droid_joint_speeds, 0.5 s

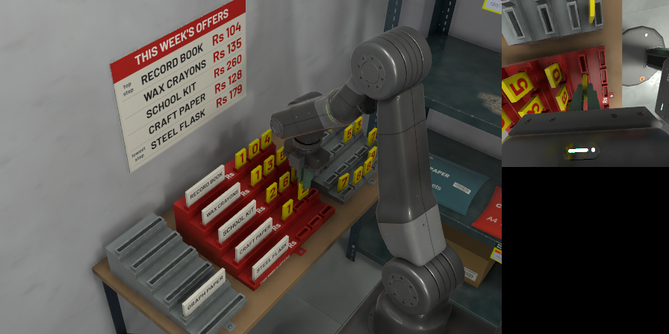R joints 12 29 101 0 50 -96, 446 -151 120, 0 0 -100, -99 11 0, 7. Torso joints 433. Base. Camera -133 760 1129, 48 -58 -67, -77 -64 0

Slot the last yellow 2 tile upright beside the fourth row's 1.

[-0.07, 0.01, 0.04, -0.01, -0.05, -0.08, 1.00, 0.000, 0.000, 0.000, 0.000]
